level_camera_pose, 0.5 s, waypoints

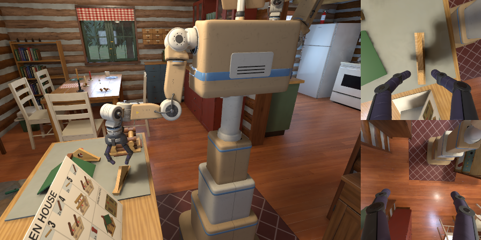R 560 91 1317, 0 100 0, -97 0 -24, 126, tips 0 -74 146, 0 74 147. L -274 521 736, 0 100 0, 100 0 -3, 43, tips 0 30 146, 0 -29 146. Base. Camera 635, 0 40 92, 100 1 0
R640523579500600500403500476126t500500500i500500500 L431630434500600500600500497043t500500500i500500500 B500500500

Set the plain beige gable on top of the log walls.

L431635434501600500600499497033t500496500i500505500
